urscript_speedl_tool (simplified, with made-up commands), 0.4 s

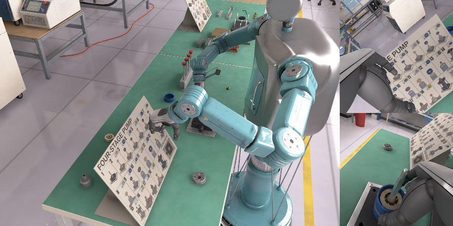R 170 892 1168, 33 92 -20, -51 0 -86, 42, tips 15 8 124, 15 85 126, 6 45 63. L -17 675 753, 5 99 13, 92 1 -38, 45, tips 16 -6 124, 15 -88 126, 6 -43 74. Base. Camera 1783, 0 62 79, 100 0 0

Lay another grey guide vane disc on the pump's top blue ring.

right: speedl(in_tool([-0.032, -0.001, -0.124, 0.00, 0.00, 0.00]), a=5)
right: rq_move(137)
right: set_thumb([0.000, 0.002, 0.000])
right: set_index([0.000, 0.000, 0.000])
right: set_middle([0.000, -0.002, 0.017])
left: speedl(in_tool([0.051, 0.069, 0.156, -0.08, 0.03, 0.42]), a=5)
left: rq_move(136)
left: set_thumb([0.000, 0.000, 0.000])
left: set_index([0.000, 0.000, 0.000])
left: set_middle([0.000, 0.000, 0.000])
set_base([0.000, 0.000, 0.000])
